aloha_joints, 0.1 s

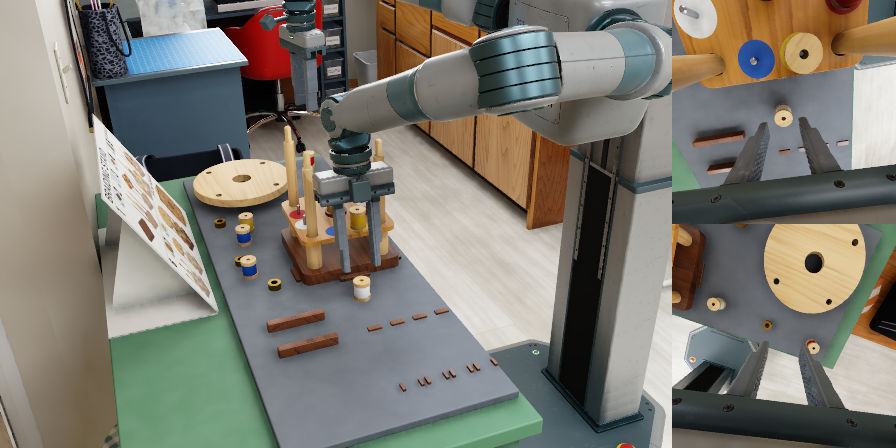R joints 105 58 -96 119 -80 92 48, 517 -312 213, 0 0 -100, 21 -98 0, 45. L joints 106 32 -119 108 -86 74 -18, 572 190 91, 0 14 -99, -100 2 0, 44. Torso joints 735. Base. Camera 916 1204 749, -25 -84 -48, -95 31 -5
[1.849, 0.551, -2.076, 1.890, -1.493, 1.297, -0.318, 0.34, 1.836, 1.017, -1.669, 2.069, -1.396, 1.614, 0.833, 0.35, 0.735, 0.000, 0.000, 0.000]

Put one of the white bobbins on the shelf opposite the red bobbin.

[1.841, 0.546, -2.094, 1.891, -1.510, 1.275, -0.310, 0.34, 1.836, 1.018, -1.669, 2.070, -1.396, 1.614, 0.834, 0.35, 0.735, 0.000, 0.000, 0.000]
